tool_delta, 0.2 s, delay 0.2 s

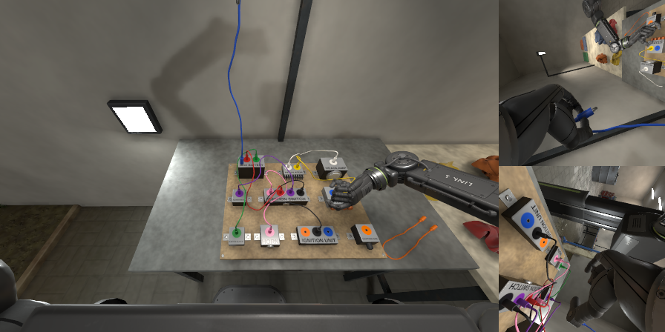R 243 454 268, -78 50 38, -44 0 -90, 31, tips 13 9 91, 13 69 92, 5 36 62, -8 34 55, -18 33 50. L -15 11 356, 23 52 82, -97 8 22, 1, tips 16 -29 90, 15 -48 92, 5 -38 52, -8 -36 46, -18 -35 42. Base. Head 0 50. Camera 621, 0 77 64, 100 0 0

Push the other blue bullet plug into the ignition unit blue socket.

R500500500500500500499t500500500i500501499m500501500r500500500l501501499 L492492495509485504499t501492496i501507496m500500500r500501501l501501501 B500500500 E499500
